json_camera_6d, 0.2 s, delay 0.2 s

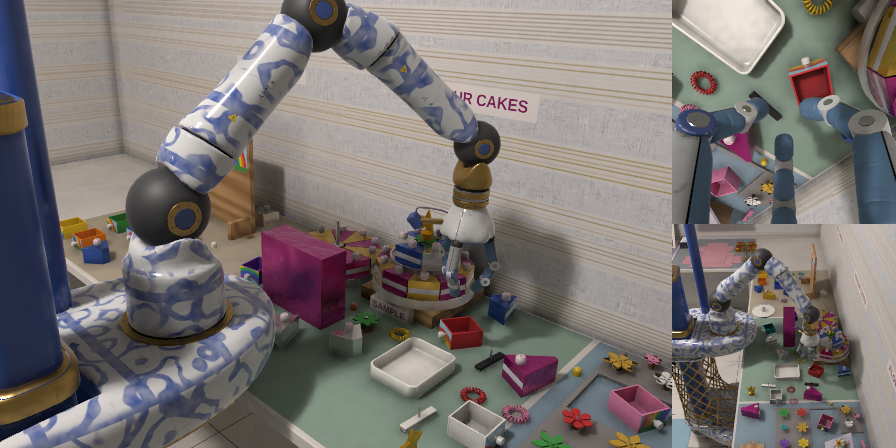R 221 105 1039, -3 93 36, 57 -28 77, 32, tips 0 -24 147, 20 12 147, -21 12 147. Base. Camera 1391, 2 -93 -36
{"arm": {"position": [0.221, 0.105, 1.039], "rotation": [-0.823, -0.225, 0.522, 0.567, -0.285, 0.773], "gripper": 0.032, "thumb": [0.000, -0.024, 0.147], "index": [0.020, 0.012, 0.147], "middle": [-0.021, 0.012, 0.147]}, "base": [0.000, 0.000, 0.000]}

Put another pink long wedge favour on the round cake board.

{"arm": {"position": [0.287, 0.156, 0.976], "rotation": [-0.812, -0.223, 0.540, 0.584, -0.278, 0.763], "gripper": 0.032, "thumb": [0.000, -0.024, 0.147], "index": [0.021, 0.012, 0.147], "middle": [-0.021, 0.012, 0.147]}, "base": [0.000, 0.000, 0.000]}
